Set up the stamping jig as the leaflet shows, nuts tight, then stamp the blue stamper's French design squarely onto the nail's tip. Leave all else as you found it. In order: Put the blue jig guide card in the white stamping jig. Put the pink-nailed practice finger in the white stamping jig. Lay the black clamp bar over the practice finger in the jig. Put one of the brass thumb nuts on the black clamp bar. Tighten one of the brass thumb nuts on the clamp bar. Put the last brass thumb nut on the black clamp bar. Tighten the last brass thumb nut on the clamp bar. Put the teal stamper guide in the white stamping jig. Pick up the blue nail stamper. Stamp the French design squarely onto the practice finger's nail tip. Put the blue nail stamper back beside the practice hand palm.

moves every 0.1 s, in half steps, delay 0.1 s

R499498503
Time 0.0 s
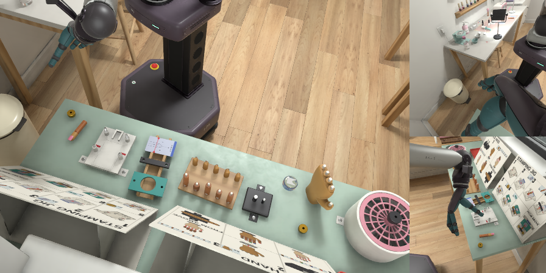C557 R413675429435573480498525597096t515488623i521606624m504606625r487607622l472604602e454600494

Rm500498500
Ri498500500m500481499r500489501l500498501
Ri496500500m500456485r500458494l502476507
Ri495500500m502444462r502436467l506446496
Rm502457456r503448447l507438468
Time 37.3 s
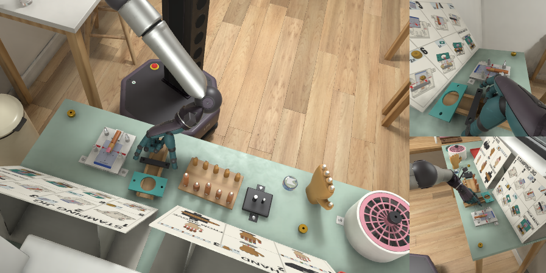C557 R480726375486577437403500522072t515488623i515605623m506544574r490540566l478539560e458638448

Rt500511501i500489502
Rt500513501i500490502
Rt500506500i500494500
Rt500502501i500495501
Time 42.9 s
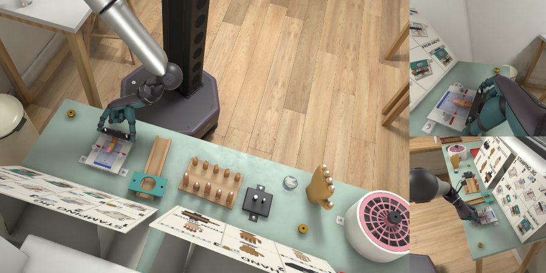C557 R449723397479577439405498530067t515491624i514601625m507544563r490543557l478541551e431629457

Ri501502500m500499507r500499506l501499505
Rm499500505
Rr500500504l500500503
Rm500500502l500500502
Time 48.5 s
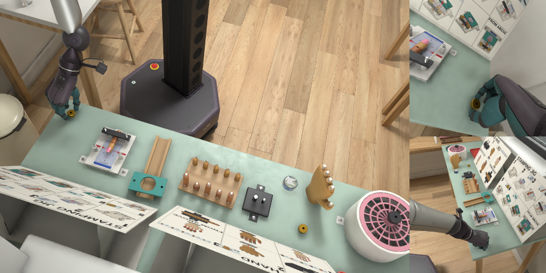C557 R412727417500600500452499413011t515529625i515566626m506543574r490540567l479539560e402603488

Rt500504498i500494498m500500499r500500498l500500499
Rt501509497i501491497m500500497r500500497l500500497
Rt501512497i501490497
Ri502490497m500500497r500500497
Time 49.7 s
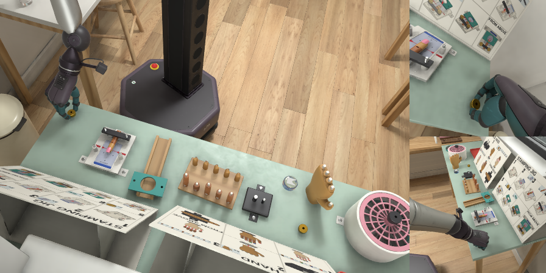C557 R412727417500600500452499413010t515530624i516564625m506544566r491540558l479540553e402603488

R499474503
R503460501m500501498r499501499
R511442495500498500500
R526434485500488500500
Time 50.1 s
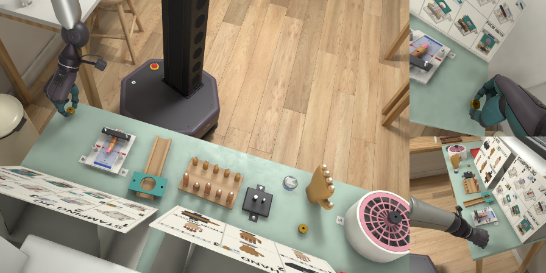C557 R412723417500600500452499413010t515530624i516564625m506544563r490541557l479541552e404599489

R547438473500476500500r500501499l500501499e538446491
R561450466500464500500e534460486
R566464462500458500500e531476481
R565476461500454500500
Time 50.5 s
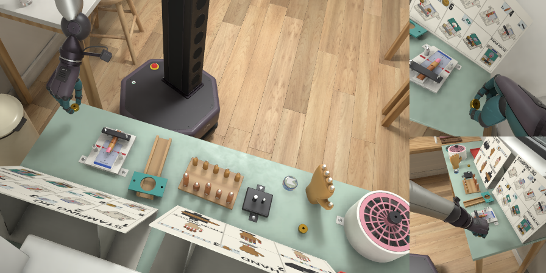C557 R419714412500600500464500407010t515530624i516564625m506545563r490542556l478542551e410590488

R563484462500454500500
R565490463500452500500
R563494465499454498500
R560498467499456498500
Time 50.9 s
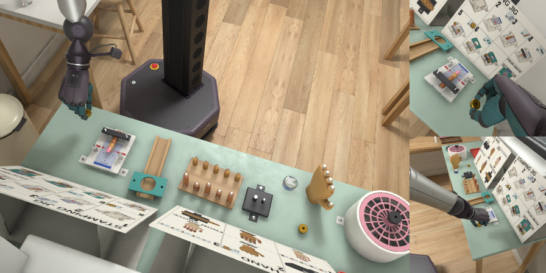C557 R430711406499600500490500400010t515530624i516564625m506545563r490542556l478542551e414588484

R556502469499460498500
R548506475500466500500
R537510480500476500500
R525512488498484501500
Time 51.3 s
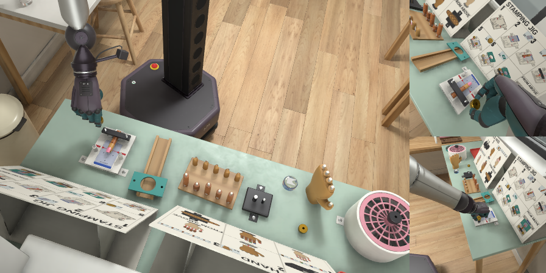C557 R439712400500600500512500401010t515530624i516564625m506545563r490542556l478542551e418589479

R513508494
hold
hold
hold
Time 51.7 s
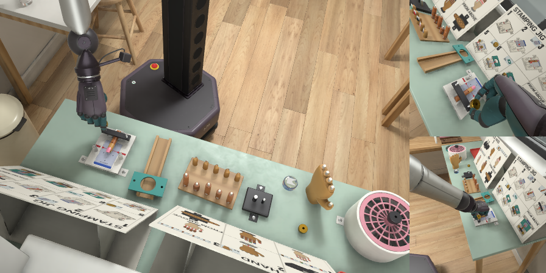C557 R441714399499600499517499401010t515530624i516564625m506545563r490542556l478542551e418592477

hold
R501500502
R501504502
R500508500
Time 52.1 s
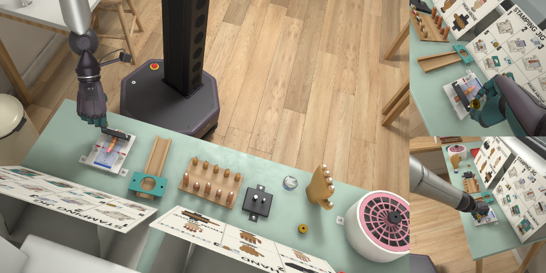C557 R441714399499600499517499401010t515530624i516564625m506545563r490542556l478542551e418592477

R500512500
R501512502
R501512502
R499510503
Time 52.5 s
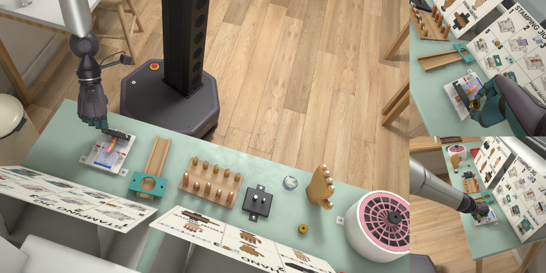C557 R442716399499600499517499401010t515530624i516564625m506545563r490542556l478542551e417594477

R499510503
R499512503t502511497i501490497r500501500
hold
hold
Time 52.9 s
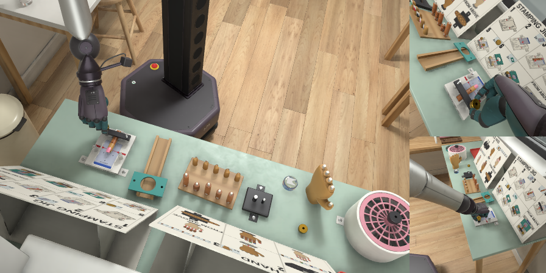C557 R441718399499600499517499401010t516529624i516564625m506545562r490543556l478542551e416596476

hold
Rt500510498
Rt500502499i500498499m500500501r500500501l500500501
Rt500495500i500505500m500500502r500499502l500499502
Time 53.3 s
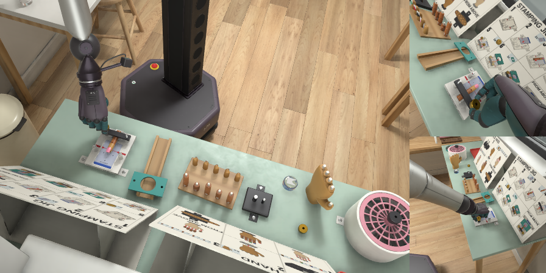C557 R441718399499600499517499401011t516529624i515563625m506545562r490543556l478542551e416596476

Rt498496500i503505500m500500503r500499503
Rt492498500i508502500m500500503l501499502
Rt487503500i513497500r500500502
R499500503t486507500i513494500m500500502l501500502
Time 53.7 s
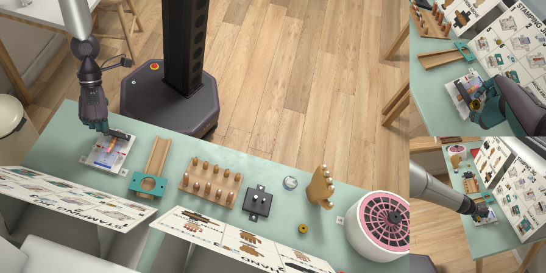C557 R442718399499600499517499401016t511525624i521567625m506545566r490542559l478541553e416596476

Rt491508500i508493500r500500502
Rt499509500i500492499m500500502
Rt506510499i495490498
Rt509510499i494490498
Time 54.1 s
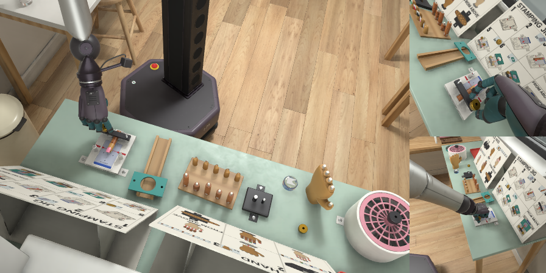C557 R441718399499600499517499401004t501533624i530559625m506545568r490542561l479541555e416596476

Rt509507499i496493498
Rt509506499i496494498l500500501
Rt510506499i495494498
Rt511506498i494495497m500500501r500500501
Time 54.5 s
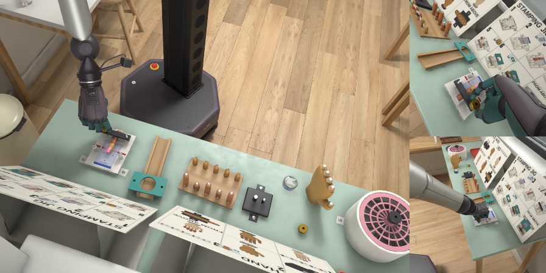C557 R441718399499600499517499401004t503533624i527558625m506545568r490542561l479541555e416596476

Rt511507498i493494497
Rt512508498i494494497
Rt511509497i494492497
Rt510510497
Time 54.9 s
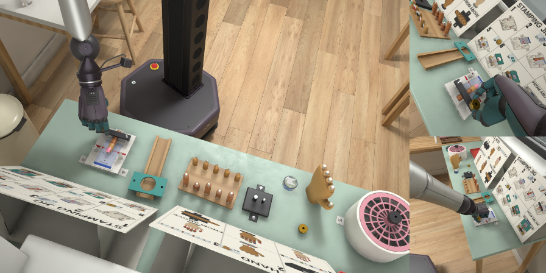C557 R441718399499600499517499401009t510529625i520562625m506545569r490542562l479541556e416597476

Rt509511497
Rt504499500i498502500
Rt503496499i499505500
Rt501496500i499505500
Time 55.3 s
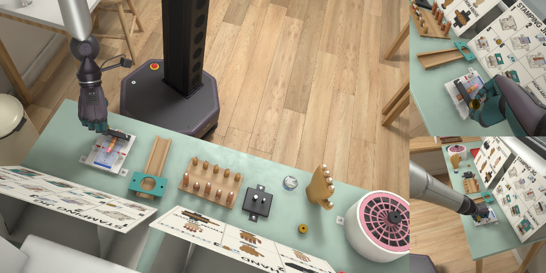C557 R441718399499600499517499401012t516528625i515564625m506545569r490542562l479541556e416597476

Rt495498500i504503500
Rt488501500i511499500
Rt484506500i515495500
Rt488508500i512492500
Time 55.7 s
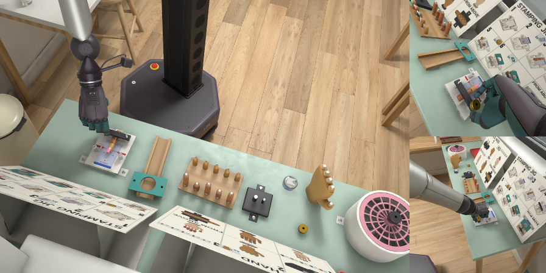C557 R442718399499600499517499401016t509526624i522567625m506545569r490542562l479541556e416596476

Rt495509499i504492499
Rt503510499i497490498
Rt508511499i494490498
Rt509507500
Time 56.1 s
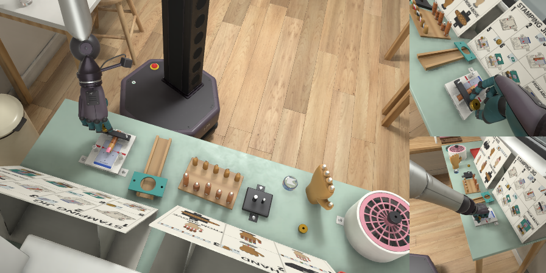C557 R441718399499600499517499401003t501534624i529558624m506545569r490542562l479541556e416596476

Rt509506499i496494498
Rt510506499i496494497
Rt510506498i494495497
Rt511507498i494495497
